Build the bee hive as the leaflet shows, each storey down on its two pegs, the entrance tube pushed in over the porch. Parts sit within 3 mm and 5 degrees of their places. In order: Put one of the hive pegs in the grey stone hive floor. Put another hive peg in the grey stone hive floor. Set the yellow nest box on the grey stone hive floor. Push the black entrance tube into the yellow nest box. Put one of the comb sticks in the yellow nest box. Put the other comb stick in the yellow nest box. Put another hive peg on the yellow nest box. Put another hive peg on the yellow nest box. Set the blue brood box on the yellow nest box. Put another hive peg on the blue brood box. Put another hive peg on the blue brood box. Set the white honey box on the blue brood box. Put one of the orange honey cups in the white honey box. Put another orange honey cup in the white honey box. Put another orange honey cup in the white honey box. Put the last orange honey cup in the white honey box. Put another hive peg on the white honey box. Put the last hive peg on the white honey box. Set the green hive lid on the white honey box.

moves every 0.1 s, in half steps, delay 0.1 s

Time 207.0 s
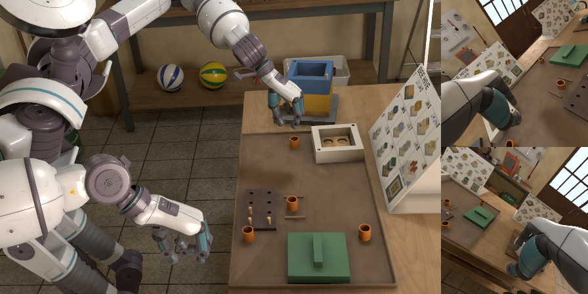C535 R466692433500600499600500492021t521529653i523586655m509555593e333627393 L528717585503600499413503549010t521464653i523421655m509446593e450636696

L448526412500516503500e545508460
L448526412501516502500e547510456
L448526412501514502500e549512452
L447526410501512502500e551514445
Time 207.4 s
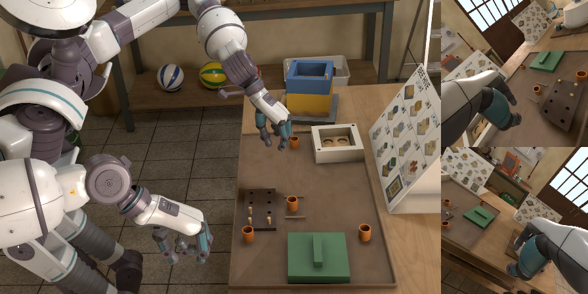C535 R466691433500600499600500492021t521529653i523586655m509555593e333627393 L517723566502600500419502559010t521464653i523421655m509446593e460637686

L445532411501510502500e552520442
L449528413500508500500e549520442
L447532415498508501500e549526435
L455534422498508501500e544530438
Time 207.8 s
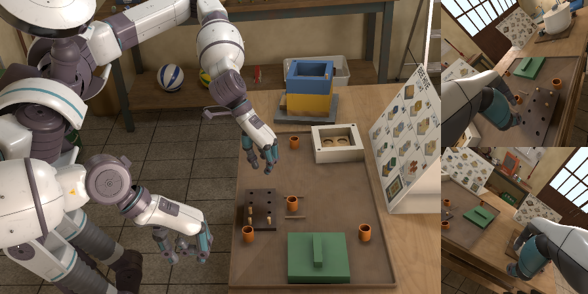C535 R466692433500600499600500492021t521529653i523586655m509555593e333627393 L505730547501600500423500564010t521464653i523421655m509446593e472642672

L464538437500506500500e537532446
L476538461
L488536484
L498524497
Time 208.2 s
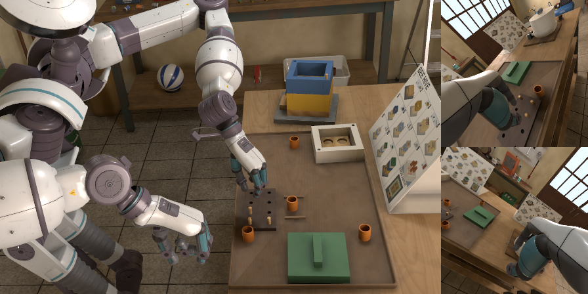C535 R466692433500600499600500492021t521529653i523586655m509555593e333627393 L498738535500600501426500567010t521464653i523421655m509446593e478649664

hold
hold
L500500500
hold
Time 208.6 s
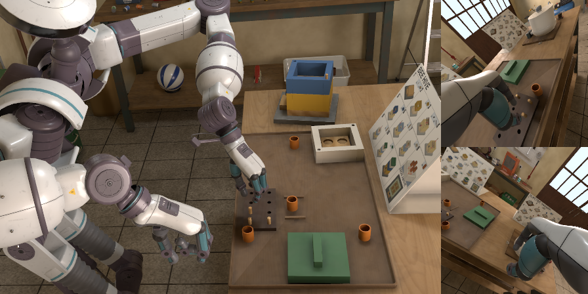C535 R466692433500600499600500492021t521529653i523586655m509555593e333627393 L498740535500600500426500567010t521464653i523421655m509446593e478650664

hold
hold
L500520500
L500538500500502503500
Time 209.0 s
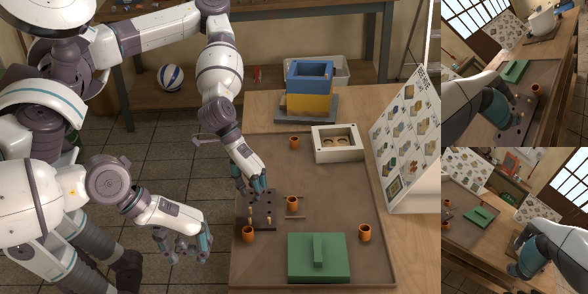C535 R466692433500600499600500492021t521529653i523586655m509555593e333627393 L498741535500600500426500567010t521464653i523421655m509446593e478652664

L498546501e502526496
L501540502500500500500e502522496
L500532500
L500520500
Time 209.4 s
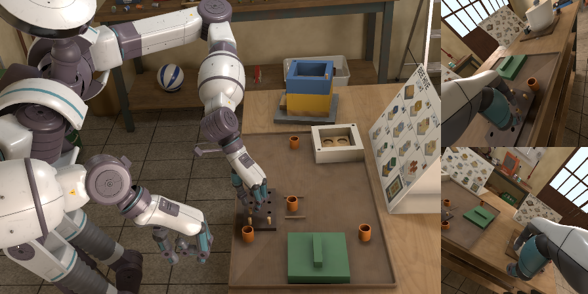C535 R466692433500600499600500492021t521529653i523586655m509555593e333627393 L498750535499600500426499567010t521464653i523421655m509446593e478657663

L500510500
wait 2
Lt501498500
Lt500494500i500504500
hold
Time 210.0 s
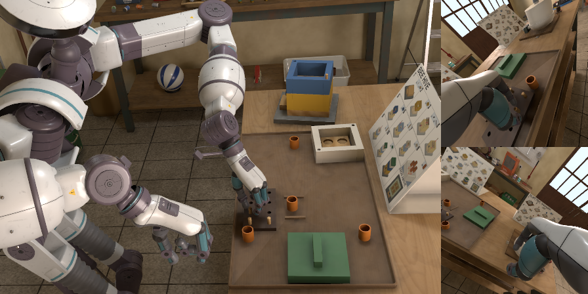C535 R466692433500600499600500492021t521529653i523586655m509555593e333627393 L498751535500600500426500567009t521463653i523421655m509446593e478658663

Lt500495500i500504500
Lt500495500i500504500
Lt500495500i500504500
Lt500495500i500504500
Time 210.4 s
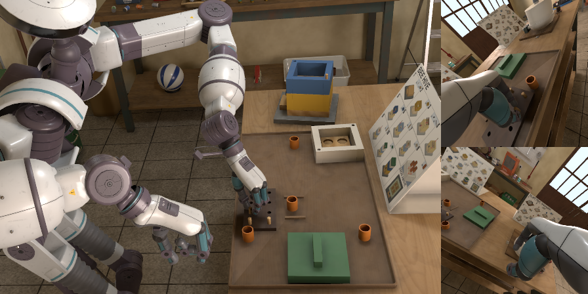C535 R466692433500600499600500492021t521529653i523586655m509555593e333627393 L498751535499600500426500567000t521456653i524426655m509446593e478658663

Lt500495500i500505500
Lt500498499i500502499
Lt501494498i501506498m500500497
Lt501491496i501509496m500501496
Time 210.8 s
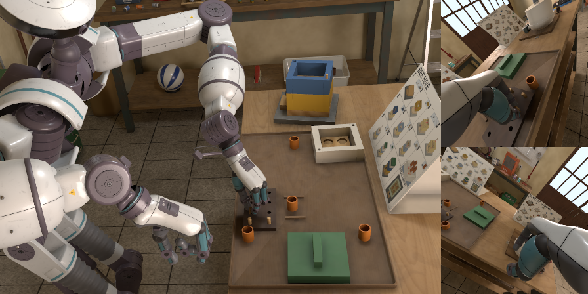C535 R466692433500600499600500492021t521529653i523586655m509555593e333627393 L498751535500600500426500567000t521454654i524428655m509446593e478658663

hold
Lt501490497i501510497m500500496
Lm500500496
Lm500500496
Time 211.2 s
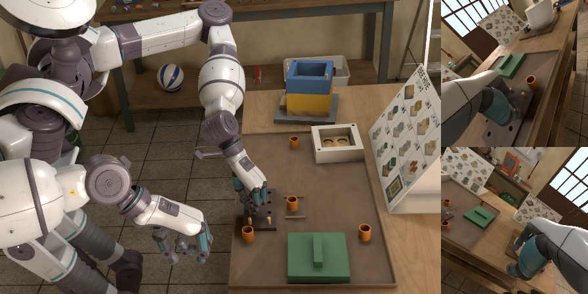C535 R466692433500600499600500492021t521529653i523586655m509555593e333627393 L498751535499600500426500567000t521453653i524429654m509446587e478658663

Li502510497m500500496
Lm500500496
L500498500m500500496
L500482500m500500497
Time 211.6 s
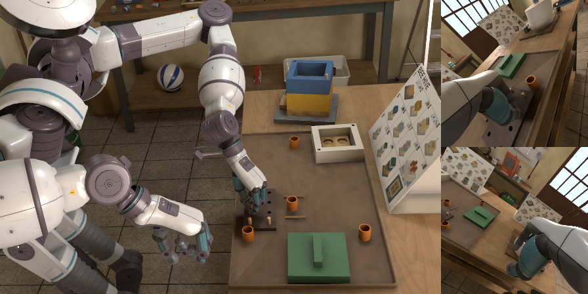C535 R466692433500600499600500492021t521529653i523586655m509555593e333627393 L498751535499600500426500567000t521453653i525429655m509446582e478658663

L501466504
L507458522500498500500m500499498e488462521
L513456545500494500500e477458539
L522456571500490500500e462460560
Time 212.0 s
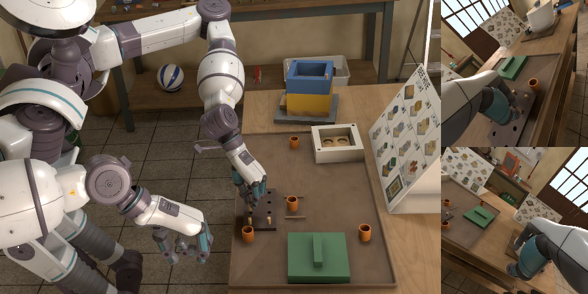C535 R466692433500600500600500492021t521529653i523586655m509555593e333627393 L499744538500600500425500567000t521453653i525429655m509446580e475651668

L527460587501488502500e452464573
L530462595501486502500e444468579
L531462596500484500500e440470574
L531464596500482500500e438472571
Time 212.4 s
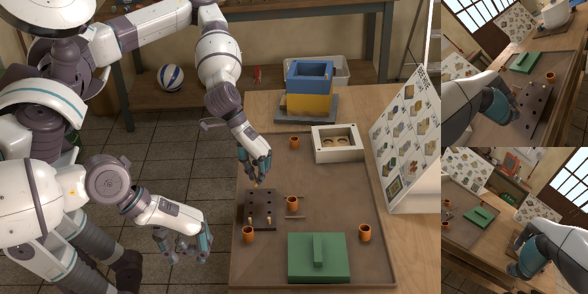C535 R466692433500600500600500492021t521529653i523586655m509555593e333627393 L505735557500600500419500559000t521453653i525429655m509445579e463644684

L528464596501480502500e437476566
L530464595501478502500e438480561
L531466596501476502500t502490497m500499500e441482551
L529468598503474500500e441484548
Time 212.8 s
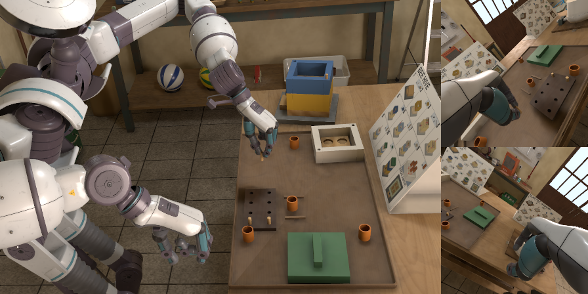C535 R466692433500600500600500492021t521529653i523586655m509555593e333627393 L511727578499600499411500546000t521453653i525429655m509445579e449640698

L529466598502472499500e440486544
L531466596502470499500
L531466596502468499500
L529472598501466502500e452496530
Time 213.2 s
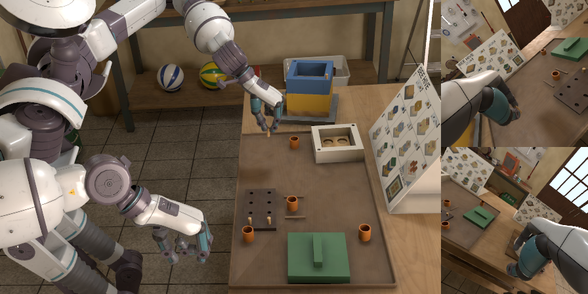C535 R466692433500600500600500492021t521529653i523586655m509555593e333627393 L518720600500600499403500525000t521453653i525429655m509444579e436639707

L531468596501466502500e458490524
L534468597503466500500e459494525
L531468596502466499500e461498521
L529470598502466499500e464500519
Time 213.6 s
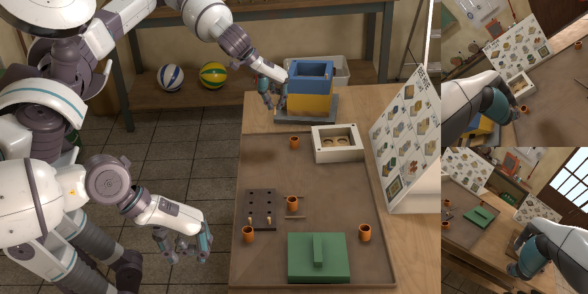C535 R466692433500600500600500492021t521529653i523586655m509555593e333628393 L525713621499600499400499500000t521453653i525429655m509444579e426638713

L532466598502468499500e471492511
L532476598503470500500e477494509
L534472597503470500500
L532478598503472500500
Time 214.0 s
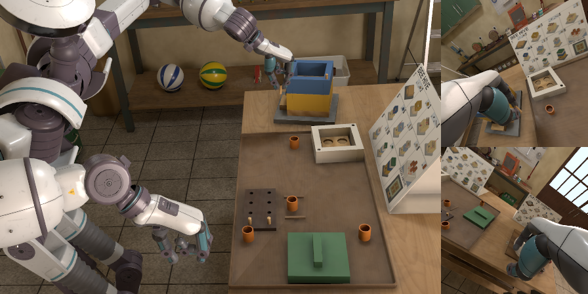C535 R466692433500600499600500492021t521529653i523586655m509555593e333627393 L532706642500600499403500476000t521453653i525429655m509444579e420637716

L533474600502474499500
L532476601502478499500e483496507
L531480599503480500500
L532480601503482500500
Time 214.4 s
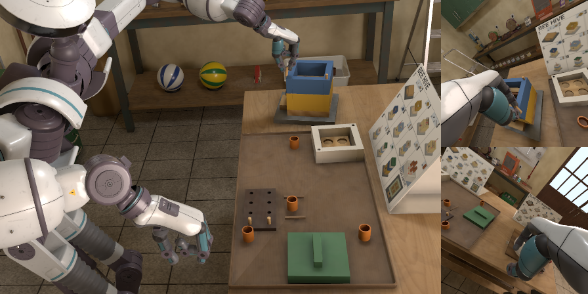C535 R466692433500600499600500492021t521529653i523586655m509555593e333627393 L538701665500600499409499458000t521453653i525429655m509444579e416637717

L533484600502482499500
L532492601502484499500e497500502
L531502599502488499500e500498500
L526514583502490499500
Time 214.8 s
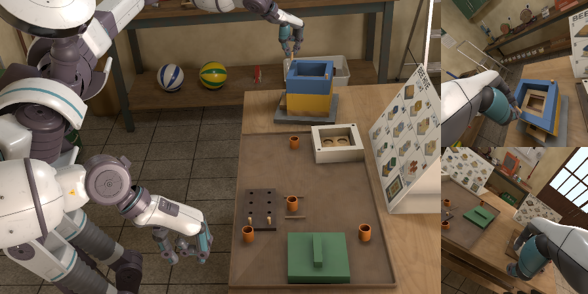C535 R466692433500600499600500492021t521529653i523586655m509555593e333627393 L545699687499600499415499447000t521453653i525429655m509444579e415638718

L519526560502492499500
L511534532502494499500
L504532509t503490497
L502518499
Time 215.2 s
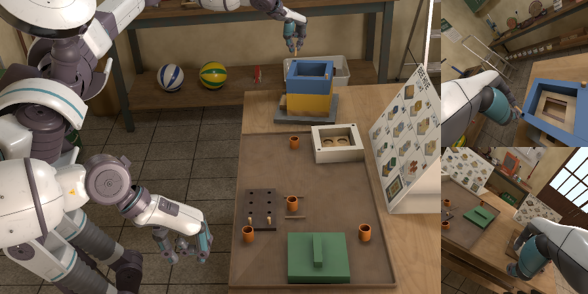C535 R466692433500600499600500492021t521529653i523586655m509555593e333627393 L549704698499600499418499443000t521453653i525429655m509444579e416640718

hold
hold
hold
hold
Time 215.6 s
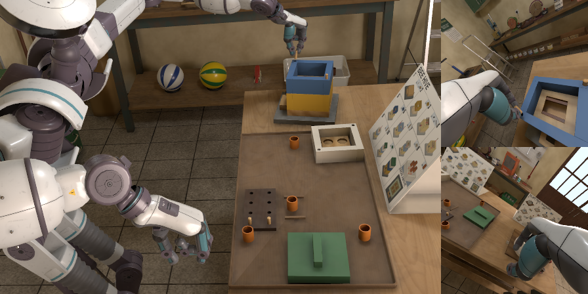C535 R466692433500600499600500492021t521529653i523586655m509555593e333627393 L549706698500600500418500443000t522453653i525429655m509444579e416640718

hold
L499502498
L497502500500500497500
L496504501501500494500
hold
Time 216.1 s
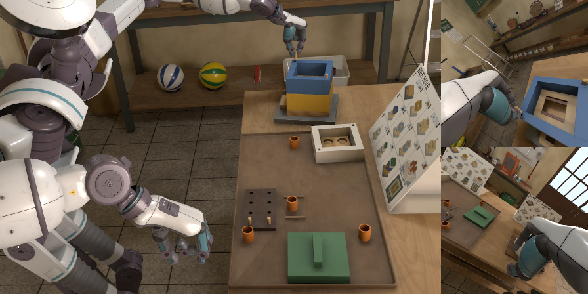C535 R466692433500600499600500492021t521529653i523586655m509555593e333627393 L549706698502600500418502443000t522453653i525429655m509444579e415641718

L497502502500500497500
L498502501500500497500
L497504500501500494500
L497504500
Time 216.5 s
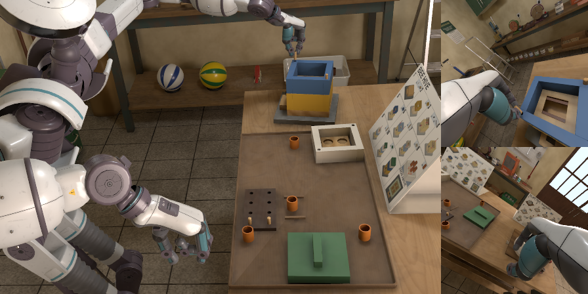C535 R466692433500600499600500492021t521529653i523586655m509555593e333627393 L548707698505600501418504443000t522453653i525429655m509444579e413642719

L496502501500500497500
L498502501500500497500
L498504501499500496500
L497504500501500494500
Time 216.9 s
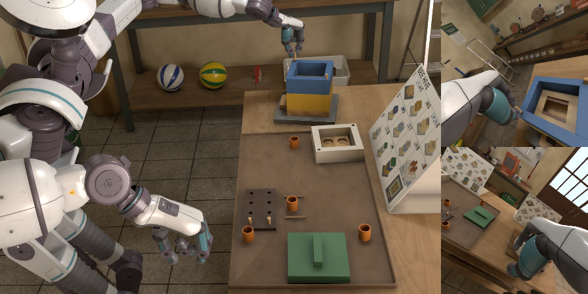C535 R466692433500600499600500492021t521529653i523586655m509555593e333627393 L548707698507600501418506443000t522453653i525429655m509444579e412643719

L497506500
L498508501
L500510500
L500512500
